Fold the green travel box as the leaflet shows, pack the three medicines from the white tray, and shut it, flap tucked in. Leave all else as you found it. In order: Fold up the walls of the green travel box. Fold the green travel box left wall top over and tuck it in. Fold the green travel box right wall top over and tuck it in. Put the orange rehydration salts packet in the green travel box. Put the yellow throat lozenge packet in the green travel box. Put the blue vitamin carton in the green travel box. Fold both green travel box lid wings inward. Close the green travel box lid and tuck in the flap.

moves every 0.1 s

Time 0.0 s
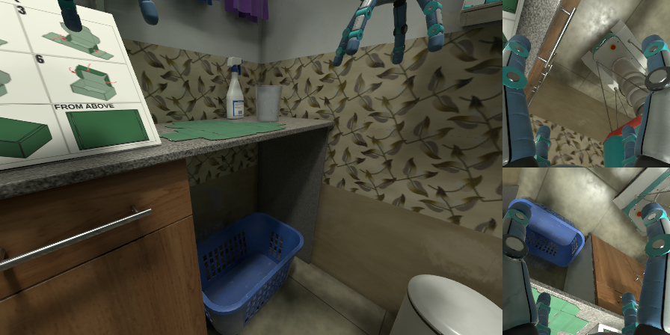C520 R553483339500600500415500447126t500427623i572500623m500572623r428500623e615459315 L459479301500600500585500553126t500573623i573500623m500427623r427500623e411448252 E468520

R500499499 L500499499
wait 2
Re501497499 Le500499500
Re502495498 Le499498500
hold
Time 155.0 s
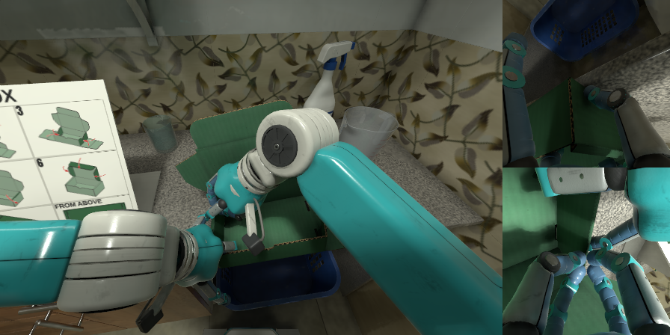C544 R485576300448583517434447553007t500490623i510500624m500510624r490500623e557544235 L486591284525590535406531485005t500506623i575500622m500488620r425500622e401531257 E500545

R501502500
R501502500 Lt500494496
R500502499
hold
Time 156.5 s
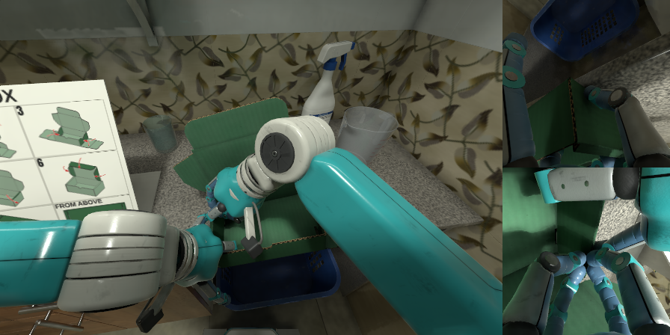C544 R485578300447583517434447553007t500490623i510500623m500510624r490500623e557544235 L486591284525590535406532485004t500506623i575500622m500488619r425500622e401531257 E500545

R501504500 Lm500521486
R501505500 Lr501500500
R501506500
hold
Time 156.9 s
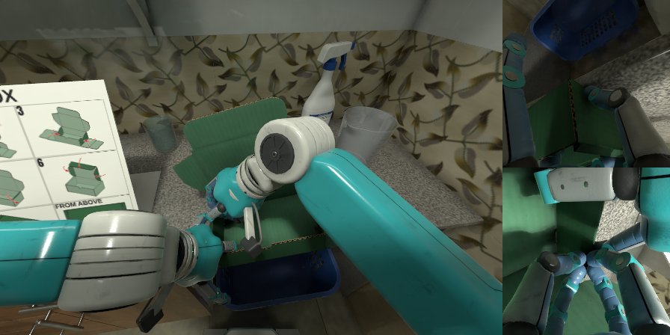C544 R484578300447583517434447553007t500490623i510500623m500510624r490500623e557544235 L486591284525590535406532485004t500506623i575500622m500489619r424500622e401531257 E500545

R502507500
hold
hold
R502507501
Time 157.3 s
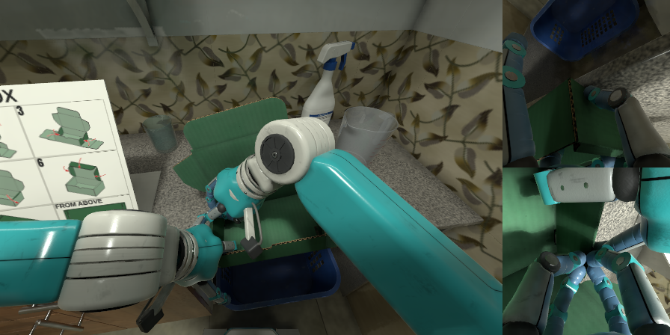C544 R484578300447583517434446553007t500490623i509500622m500510624r490500623e557544235 L486591284525590535406532484004t500506623i575500622m500489619r425500621e401531258 E500545

Lt500490495m500518488
R503505501 Lt500492496m500515490
R505503501i500500501 Lt500493496m500513492
R507503501 Lt500494497m500511494
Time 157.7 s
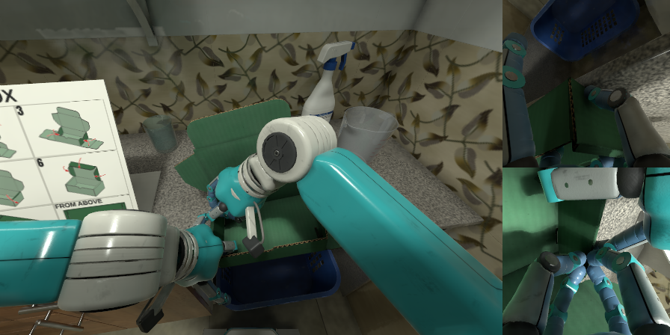C544 R485578301447583517434447553007t500490623i511500623m500510624r490500623e557544235 L486591284525590535406532485004t500506623i575500622m500488619r425500622e401531257 E500545

R508503500i499500500 Lm500509495
R508504500 Lt500495497m500509495
R507505500 Lt500495498m500509496
R505506501 Lt500496498m500509495
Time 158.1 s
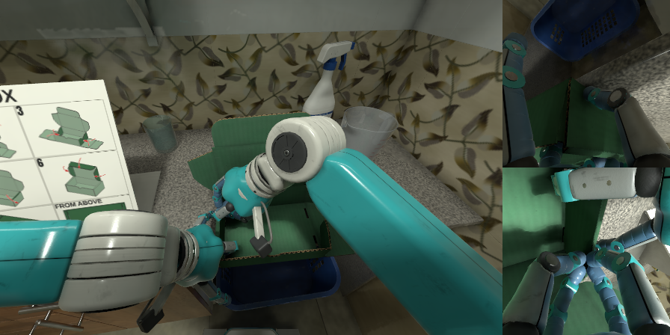C544 R488578301447583517434447553007t500490623i509500622m500510624r490500623e559544234 L486591284525590535406531485006t500505623i575500622m500486621r425500622e401531258 E500545

R503508501 L499499500m500509495
hold
Ri501500500 Lt500497499m500507497
Lt500498499i502500499m500503499r498500499
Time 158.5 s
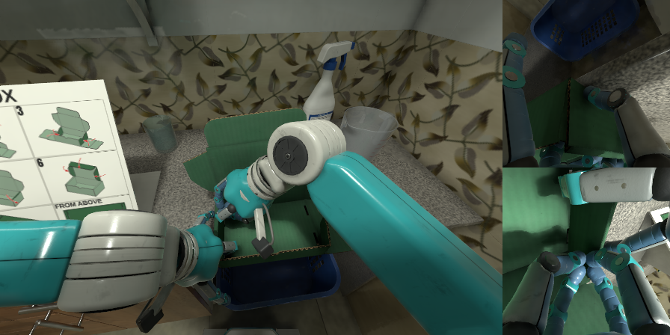C544 R488579301447583517434447553007t500490623i509500622m500511623r490500623e560545234 L486591284525590535406531485006t500505623i575500622m500486621r425500622e401531258 E500545

Li506500497m500502499r494500498
Li508500496r492500496
R500501500 Li508500496r493500496
R501498500 Lt500499499r495500497
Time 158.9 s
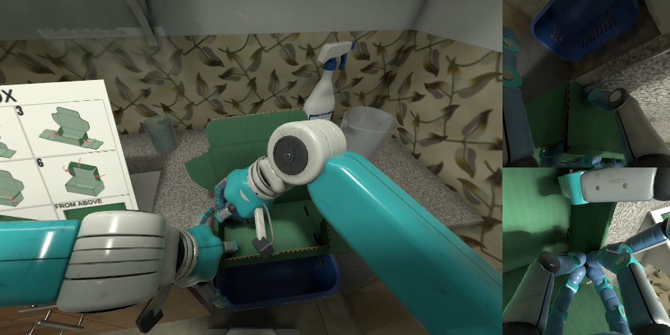C544 R488579301447583517434447553007t500490623i509500622m500511623r490500623e560545234 L486591284525590535406531485007t500505623i583500618m500485621r418500618e401531257 E500545

R500495500
R500492500 Li502500498r497500499
R500493499
hold
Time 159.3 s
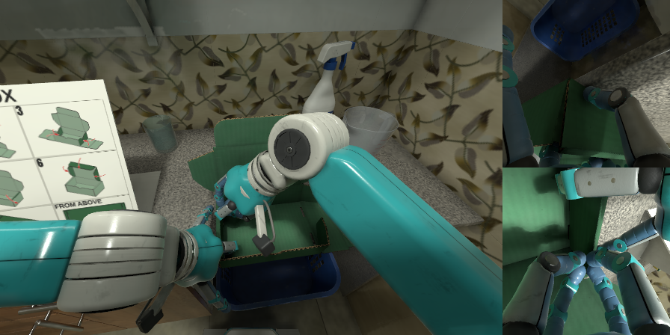C544 R489577301448583517434447553007t500490623i510500622m500510624r490500623e560544234 L486591284525590535406531485008t500505623i585500617m500484621r414500616e401531257 E500545

hold
R505491499 Lr498500499
R513483499501498500500
R526485499502495500500
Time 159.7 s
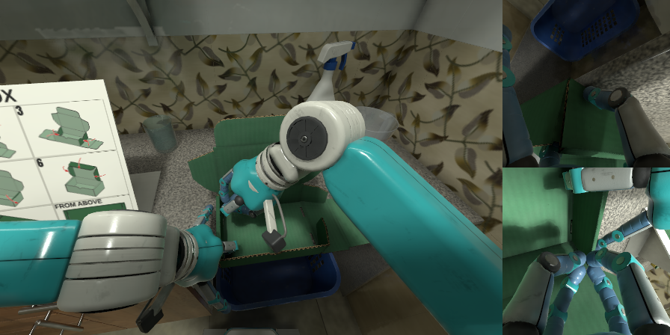C544 R493573300447583517433447551007t500490623i510500622m500510624r490500623e562545234 L486591284525590535406532485008t500505623i586500616m500484621r412500615e401531257 E500545

R536491500502492500500 Lr497500498
R543494500502490500500e531502500 L501499500498499501500
R545495501503489500500e533500499 L501499500497499501500
R546497500503489500500e535498499 L500499500496499501500
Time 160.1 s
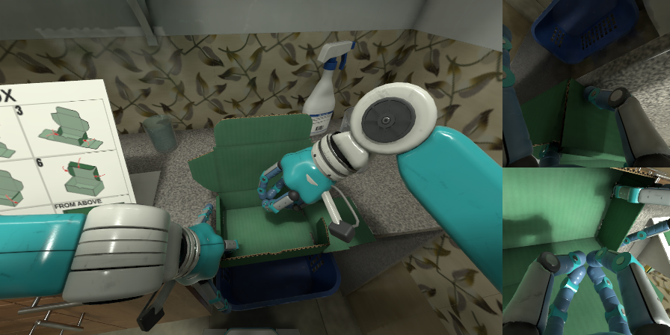C544 R512571300445583512426445538007t500490623i510500622m500510624r490500623e575545234 L486591284524592532406530483008t500505623i586500616m500484621r410500614e402531258 E500545

R546497500502489500500e535496500 L500498500496498501500
R546497501502489500500e534494500 L500498499496498501500
R545498502503488500500e534493500 L500499499496499501500
R546501504504487501500e533491501 L500499500497499500500
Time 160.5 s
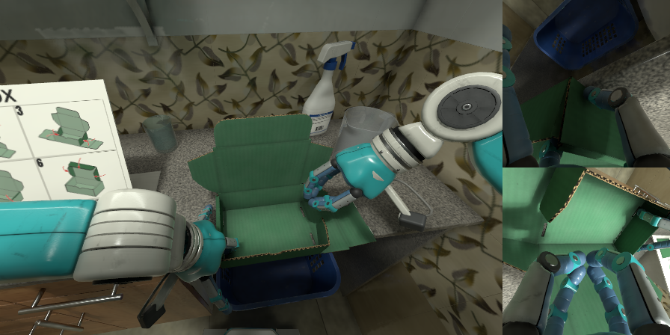C544 R532570301444582506420444522007t500490623i510500622m500510624r490500623e590543234 L486591284521594527406527479008t500506623i586500616m500485621r410500614e403530259 E500545

R545503506505486502500e531490502
R545504507505485502500e529488504
R541504506504486502500e524488505
R526503504503491501500
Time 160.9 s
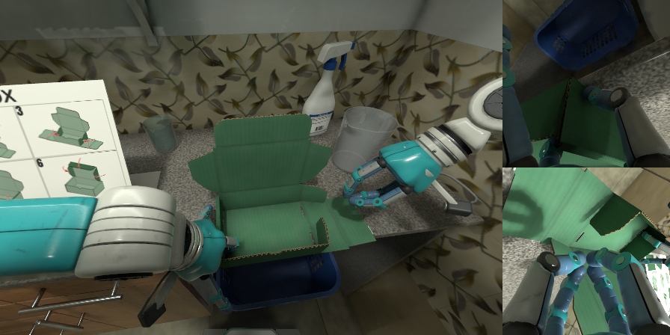C544 R550573303441580499419441502007t500490623i510500622m500510624r490500623e603538235 L486591284522594526406528479008t500506623i586500616m500485621r410500614e403530260 E500545

hold
hold
R499498499
Rt500497500i502500500m500502500r498500500
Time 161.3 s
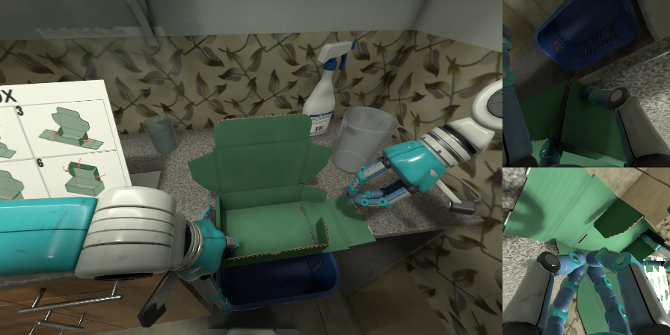C544 R551573303441581499419441500007t500490623i510500622m500510624r490500623e604537235 L486591284522594526406528479008t500506623i586500616m500485621r410500614e403530260 E500545

hold
Ri504500502m500503501r497500501
Rt500497500i505500502m500505502r495500502
Rt500497500
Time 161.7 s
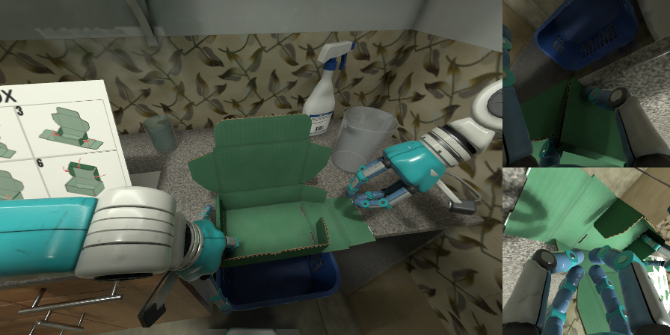C544 R551573303441581499419441500014t500487623i514500624m500514625r486500624e604537235 L486591284522594526406528479008t500506623i586500616m500485621r410500614e403530260 E500545

Ri505500502m500505502r495500502
Rt500497500i505500502m500505502r495500502
Rt500497500i505500502m500505502r495500502
Ri505500501m500505501r495500501
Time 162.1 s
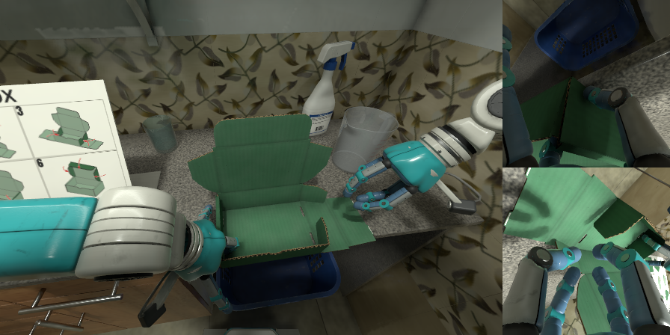C544 R551573303441581499419441500023t500483623i519500626m500519627r481500626e604537235 L486591284522594526406528479008t500506623i586500616m500485621r410500614e403530260 E500545

Rt500497499i505500501m500505501r495500501
Rt500497499i505500501m500505501r495500501
Rt500497500i505500501m500505501r495500501
Rt500496501i505500501m500505501r495500501
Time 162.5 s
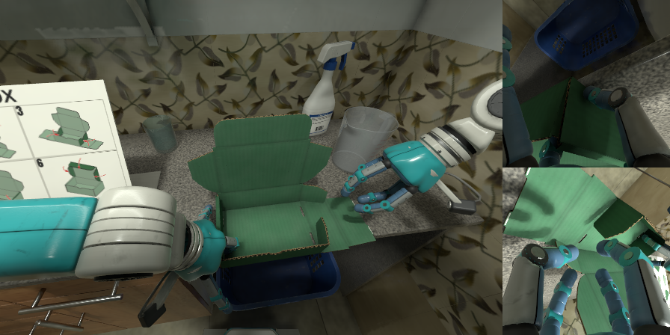C544 R551573303441581499419441500032t500480623i524500627m500525628r476500627e604537235 L486591284522594526406528479008t500506623i586500616m500485621r410500614e403530260 E500545

R498500499500499501500i519500502m500520502r481500502
R491507499500496504500i519500502m500520502r481500502
R485513499500493506500i519500501m500520501r480500501
R489509499500495504500i520500499m500520499r480500499
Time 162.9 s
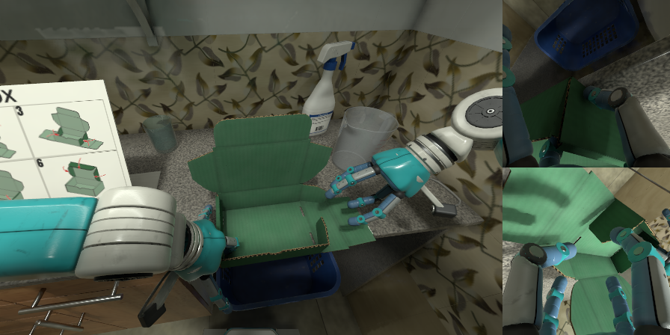C544 R547577303436577494423436495054t500477623i543500629m500545630r456500629e602538236 L486591284522594526406528479008t500506623i586500616m500485621r410500614e403530260 E500545

Ri520500498m500520497r480500498
Ri520500497m500518497r480500497
R500499499i519500495m500515496r481500495
Ri508500496m500507496r493500496
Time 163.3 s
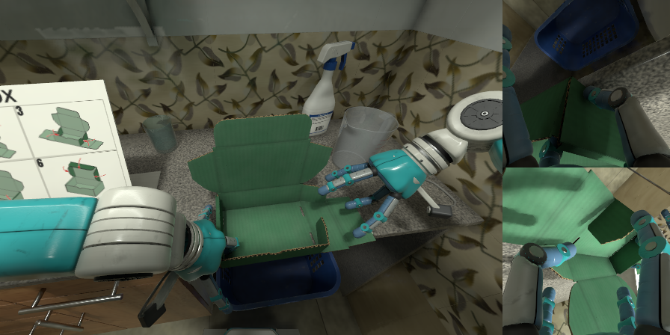C544 R546577303436577494423436495075t500477623i566500626m500565627r434500626e601538237 L486591284522594526406528479008t500506623i586500616m500485621r410500614e403530260 E500545

Ri517500493m500509496r485500494
Ri518500492r484500493
Ri518500491
Ri517500490
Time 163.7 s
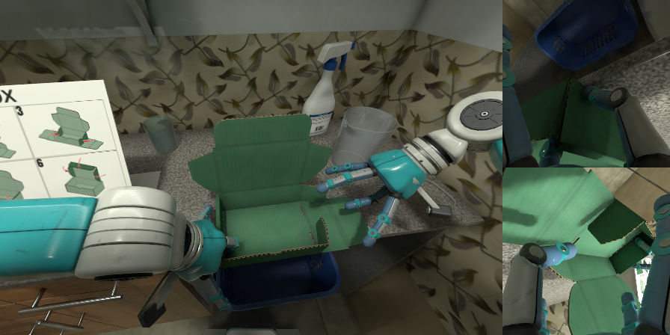C544 R546577303436577494423436495081t500477623i583500618m500572624r419500619e601538237 L486591284522594526406528479008t500506623i586500616m500485621r410500614e403530260 E500545

R500499500i514500490r497500498
Ri511500491
hold
Ri506500495
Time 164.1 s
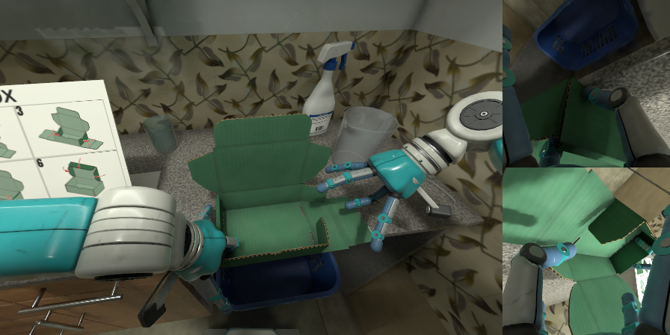C544 R546577303436577494423436495082t500477623i593500611m500572623r417500618e601538237 L486591284522594526406528479008t500506623i586500616m500485621r410500614e403530260 E500545

hold
Ri506500494
hold
hold
R493505499500499503500
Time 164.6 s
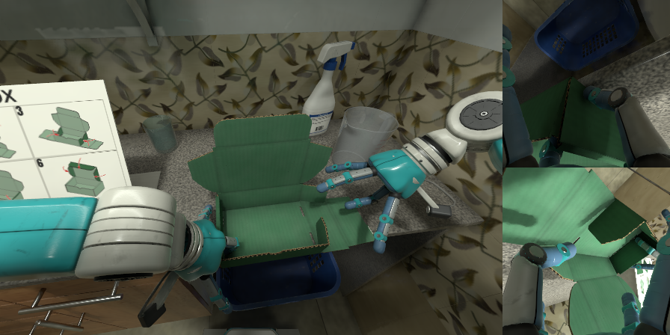C544 R546577303436577494423436495082t500477623i597500608m500572623r417500618e601538237 L486591284522594526406528479008t500506623i586500616m500485621r410500614e403530260 E500545

R485511499499499505500
R482513499499499505500
R483512499499499505500
R485510498
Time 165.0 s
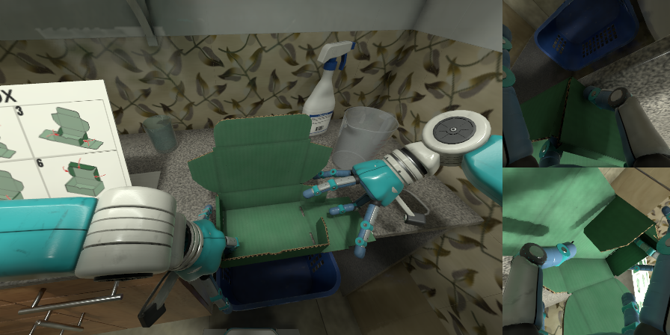C544 R539583303431571492429430495082t500477623i597500608m500572623r417500618e597540238 L486591284522594526406528479008t500506623i586500616m500485621r410500614e403530260 E500545

R487508498500500501500
R489506498
R489505498
R490506498
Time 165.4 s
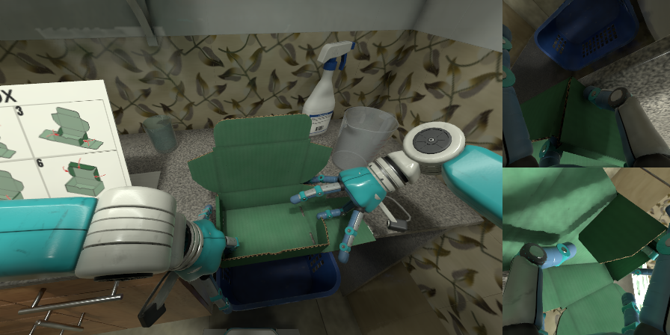C544 R534586302430571492429429494082t500477623i597500608m500572623r417500618e593541238 L486591284522594526406528479008t500506623i586500616m500485621r410500614e403530260 E500545

R491505499
R494502499
hold
R500499499
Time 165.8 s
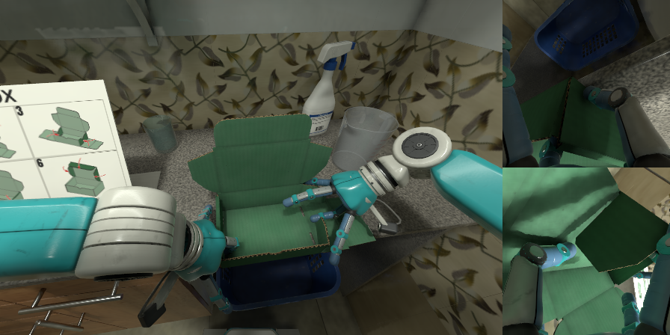C544 R531588302430571492429429495082t500477623i597500608m500572623r417500618e591541238 L486591284522594526406528479008t500506623i586500616m500485621r410500614e403530260 E500545

hold
Ri502500498r505500503
Ri494500506r508500504
Ri486500511r512500505
Ri490500508r511500505
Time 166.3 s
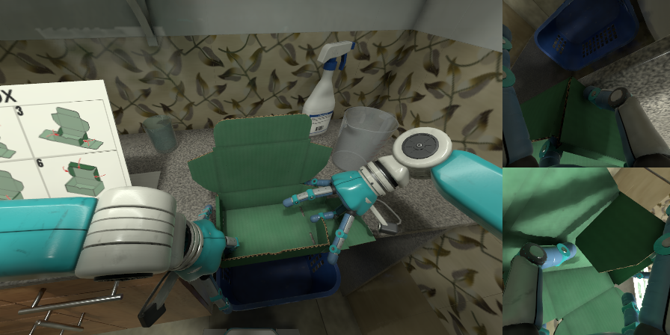C544 R531588302430571492429429494082t500477623i592500613m500572623r423500621e592541238 L486591284522594526406528479008t500506623i586500616m500485621r410500614e403530260 E500545

Rr513500505
Ri500500499r514500504
Ri502500498
Rr507500502
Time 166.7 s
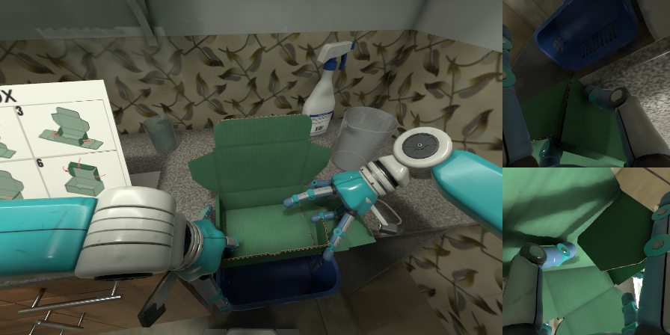C544 R531588302430571492429429494082t500477623i586500617m500572623r435500625e592541238 L486591284522594526406527479008t500506623i586500616m500485621r410500614e403530260 E500545

Ri501501499r503500501
Ri501501500
Ri501501499r502500500
hold
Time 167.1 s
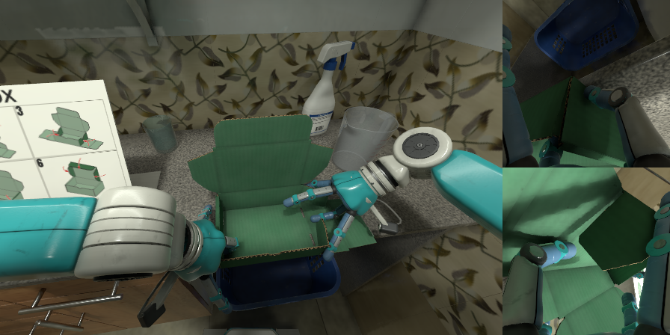C544 R531588302430571492429429494082t500477623i586500617m500572623r435500626e592541238 L486591284522594526406528479008t500506623i586500616m500485621r410500614e403530260 E500545

hold
Rt500500499r502500500
Rr504500501
Ri491500505r499500498
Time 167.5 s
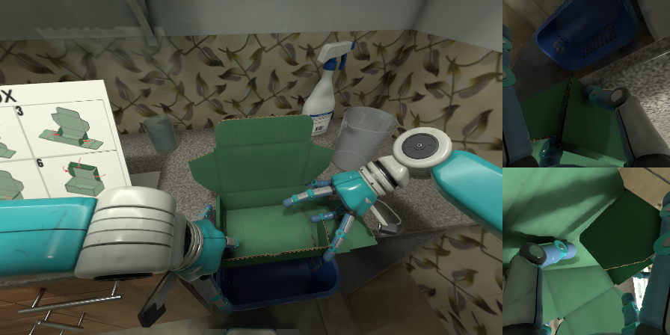C544 R531588302430571492429429495082t500477623i587500616m500572623r437500625e592541238 L486591284522594526406528479008t500506623i586500616m500485621r410500614e403530260 E500545

hold
Ri482500509r500500498
Ri482500508r517500502
Ri481500508r520500503
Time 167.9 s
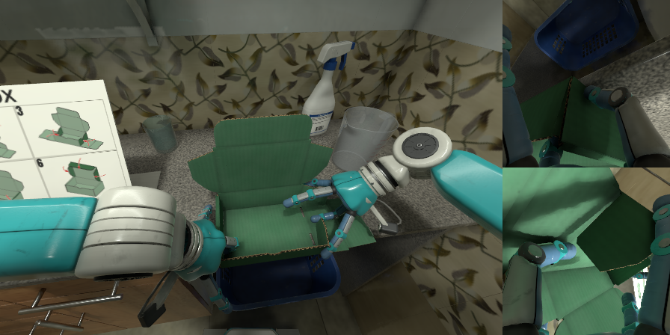C544 R531588302430571491429429494082t500477622i580500620m500572623r435500623e592541238 L486591284522594527406528479008t500506623i586500616m500485621r410500614e403530260 E500545

Ri481500507
Ri481500507
Ri481500507
Ri481500506
Rt500500501
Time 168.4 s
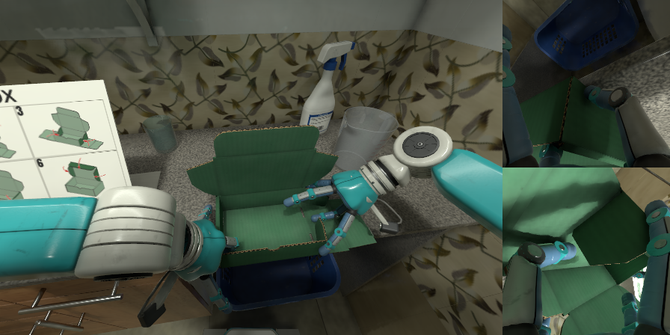C544 R531587302430571491429429494082t500477623i575500622m500572623r440500625e592541238 L486591284522594527406528479008t500506623i586500616m500485621r410500614e403530260 E500545

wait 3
Lt500497499m500505498
Li499500501m500507497r501500501
Li498500502m500508496r502500501
Li497500502r502500502
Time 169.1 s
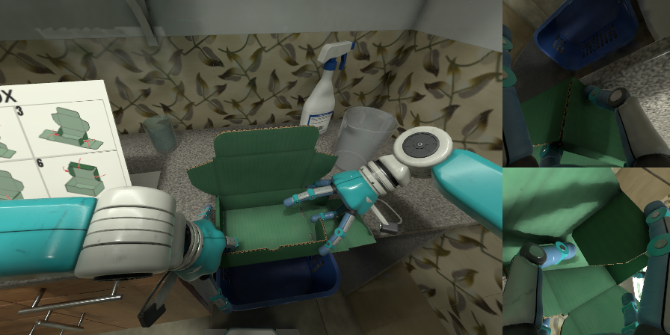C544 R531587302430571491429429494082t500477623i575500622m500572623r440500625e592541238 L486591284522594526406528479007t500506623i586500616m500486621r410500614e403530260 E500545

Li496500503r502500501
Li495500503r504500502
Ri506500497r497500501
Ri516500491r495500500 Lr505500503
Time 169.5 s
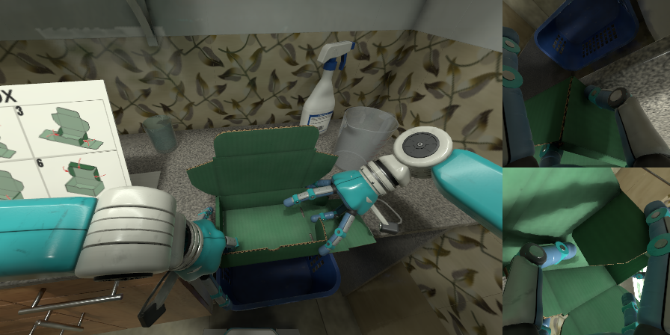C544 R531587302430571491429429494082t500477623i575500622m500572623r440500625e592541238 L486591284522594526406528479007t500506623i581500619m500486621r415500617e403530260 E500545

Ri517500490r495500500 Lr506500503
Ri517500489r492500499
Rr490500497
Ri503500497r489500496
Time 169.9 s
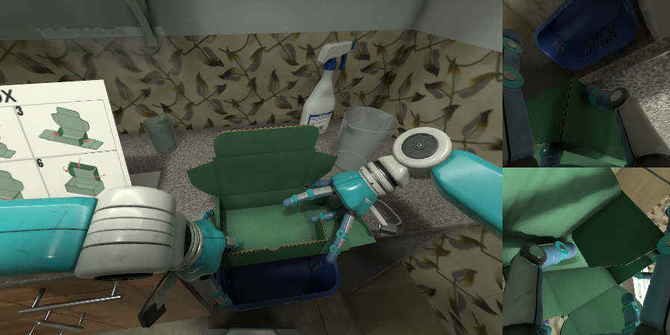C544 R531588302430571492429429494082t500477623i592500612m500572623r433500625e592541238 L486591284522594526406528479007t500506623i580500620m500486621r420500619e403530260 E500545

Ri499500500r491500496
hold
hold
hold
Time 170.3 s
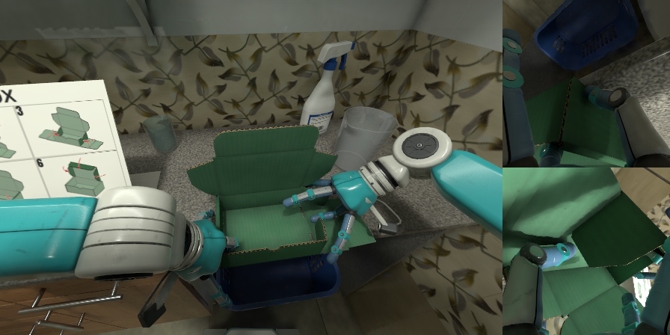C544 R531588302430571492429429495082t500477623i593500611m500572623r423500621e592541238 L486591284522594526406528479007t500506623i580500620m500486621r421500620e403530260 E500545

R506495500
R511490500
R513488500500501500500
R515488500
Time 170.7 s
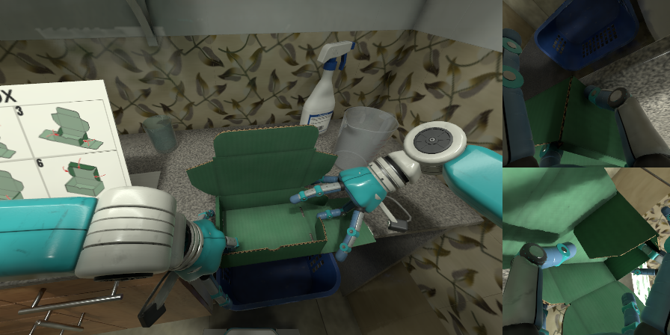C544 R535585302430571492429429495082t500477623i593500611m500572623r422500621e594541237 L486591284522594526406528479007t500506623i580500620m500486621r421500620e403530260 E500545

R517484501501501498500
R520480501501502495500
R522477501502503494500
R521478501502503494500e512496497
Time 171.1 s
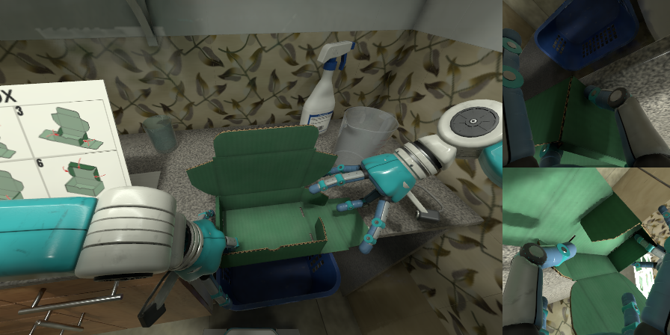C544 R544577303434575496425434496082t500477623i593500611m500572623r422500621e601539236 L486591284522594526406528479007t500506623i580500620m500486621r421500620e403530260 E500545

R513486501
R504495500500500499500
R500499500
hold
